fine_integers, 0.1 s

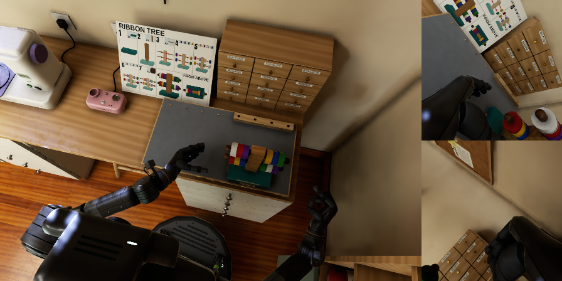R 426 -370 135, 66 70 25, 63 -71 31, 0, tips 21 44 81, 17 48 125, 6 43 75, -10 40 66, -22 39 60. L 386 29 141, 47 -88 -5, -81 -45 38, 96, tips 15 12 123, 21 -106 124, 4 -107 126, -13 -107 121, -28 -103 103. Base. Camera 100 -119 1059, 36 15 -92, 38 -93 0
42596,-36990,13472,-14425,-9282,-21566,0,2087,4411,8101,1728,4835,12472,614,4343,7492,-1004,4002,6618,-2210,3872,5994,38637,2879,14118,16745,-5987,12606,9600,1538,1180,12303,2100,-10558,12426,409,-10652,12554,-1271,-10655,12139,-2818,-10338,10281,0,0,0

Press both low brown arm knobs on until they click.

42592,-36991,13474,-14423,-9283,-21568,2138,1681,1664,12033,1824,8742,12789,464,6635,11296,-1103,4791,9840,-2210,4072,8194,38630,2884,14121,16752,-5986,12599,9600,1534,1165,12332,2107,-10582,12429,401,-10617,12527,-1265,-10677,12133,-2843,-10460,10247,1,0,1
